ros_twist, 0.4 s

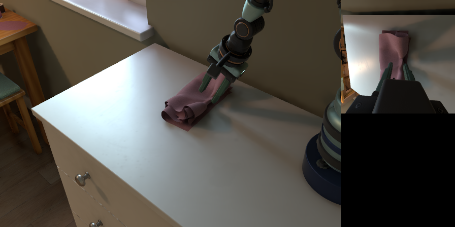R 259 -245 991, 31 -29 -91, -69 59 -42, 30. Camera 334 549 1573, 2 -78 -63, -100 1 -5

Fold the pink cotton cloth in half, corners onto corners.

twist: {linear: {x: -0.002, y: 0.002, z: 0.018}, angular: {x: 0.02, y: 0.03, z: 0.00}}
gripper: {position: 0.030}
